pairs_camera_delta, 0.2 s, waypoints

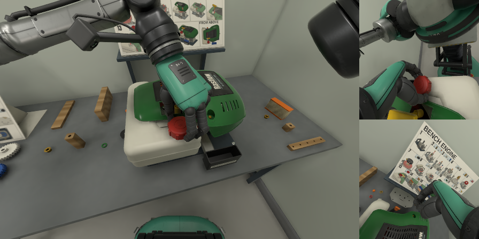R -61 -274 291, -1 65 76, -18 -74 64, 0, tips 15 44 119, 22 48 124, 8 48 124, -10 42 57, -22 41 52. L 4 16 268, -1 67 75, -67 -56 49, 48, tips 16 -11 125, 24 -74 125, 6 -73 125, -10 -41 57, -22 -40 52. Base. Head 0 35. Camera 449, 0 -67 -75

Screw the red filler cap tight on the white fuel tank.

R: position x=+0 y=+0 z=+1 thumb thumb_x=+0 thumb_y=+0 thumb_z=-1 index index_x=+1 index_y=-1 index_z=+0 middle middle_x=-3 middle_y=-1 middle_z=+0 ring ring_x=+0 ring_y=+1 ring_z=-2 little little_x=+0 little_y=+1 little_z=-2 | L: position x=+0 y=-1 z=+1 rotation rx=+0.5 ry=-0.3 rz=-0.4 grip=-13 thumb thumb_x=+0 thumb_y=+1 thumb_z=+0 index index_x=+0 index_y=-1 index_z=+0 middle middle_x=+0 middle_y=-1 middle_z=+0 ring ring_x=+0 ring_y=+0 ring_z=+1 little little_x=+0 little_y=+1 little_z=+1 | head pan=+0.1 tilt=+0.0
